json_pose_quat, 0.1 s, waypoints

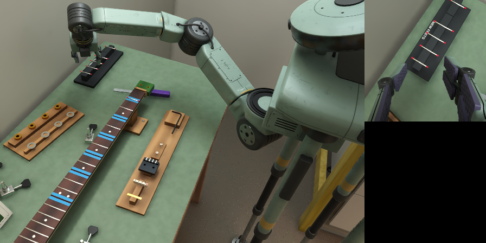R 876 -48 1029, 27 -39 -88, -82 -57 0, 61. Base. Camera 235 775 1750, 21 -67 -71, -92 -38 9
{"arm": {"position": [0.876, -0.048, 1.029], "rotation": [0.114, 0.860, -0.448, 0.215], "gripper": 0.061}, "base": [0.000, 0.000, 0.000]}

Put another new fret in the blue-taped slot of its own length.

{"arm": {"position": [0.890, -0.053, 1.016], "rotation": [0.132, 0.817, -0.523, 0.206]}, "base": [0.000, 0.000, -0.001]}
